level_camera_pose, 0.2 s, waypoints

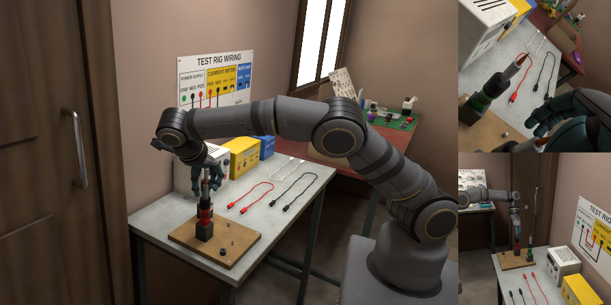R -38 399 717, -1 100 1, 69 0 73, 40, tips 12 13 104, 21 66 106, 6 66 105. Base. Camera 559, 2 38 92, 100 -5 0
R490600429499600501569500573040t500500500i500500500m500500500 B500500500

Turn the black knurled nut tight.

R492583429486599508560502580040i499499499
